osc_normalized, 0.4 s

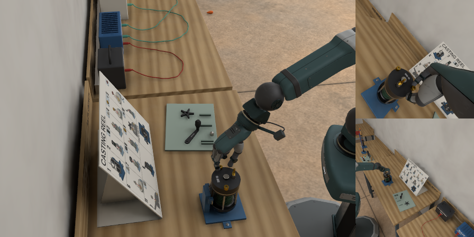R 483 303 154, 1 1 -100, 84 55 1, 10, tips 15 32 125, 15 71 127, 7 44 74. Base. Camera 459 1037 969, 17 -73 -66, -97 -22 0

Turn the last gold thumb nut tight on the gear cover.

[0.128, 0.047, -0.002, -0.004, 0.000, -0.010, 0.94, 0.000, 0.000, 0.000, 0.004, -0.011, -0.005, 0.000, 0.000, 0.000, 0.001, 0.000, -0.003]
